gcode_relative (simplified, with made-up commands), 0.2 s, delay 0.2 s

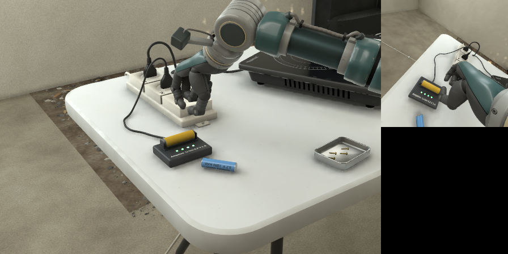R 659 -552 75, 12 9 -99, 71 -70 2, 7, tips 18 32 106, 18 63 107, 6 44 74, -10 40 67, -22 39 60. Camera 430 274 467, 24 -87 -44, -97 -24 -4

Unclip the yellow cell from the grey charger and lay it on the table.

G91 G1 X2.6 Y3.1 Z-14.4 A-0.6 B0.5 C0.1 S6.4
